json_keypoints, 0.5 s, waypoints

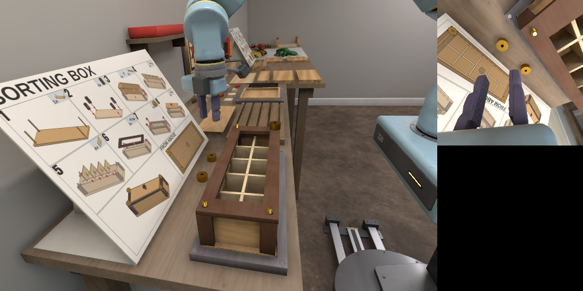R 583 67 106, 0 0 -100, -89 46 0, 29. Base. Camera 443 574 297, 23 -86 -46, -97 -22 -7
{"arm": {"points": [582.6, 67.3, 226.3, 604.4, 56.1, 106.3, 561.1, 78.7, 106.3]}, "base": [0.0, 0.0, 0.000]}

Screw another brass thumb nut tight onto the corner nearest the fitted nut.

{"arm": {"points": [586.7, 67.4, 116.2, 609.4, 58.2, -3.8, 564.4, 77.1, -3.8]}}
